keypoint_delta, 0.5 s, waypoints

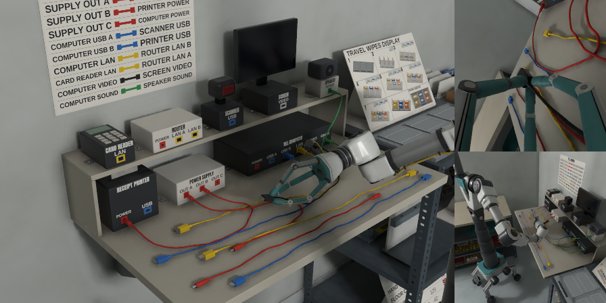R 115 695 1213, -84 26 -48, 22 97 12, 6, tips 0 -12 200, 8 4 201, -7 4 201. Base. Camera 1621, 0 42 91, 100 1 0

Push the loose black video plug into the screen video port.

R532415478477529638479516630t500512497i494488495m501490497 B500500500
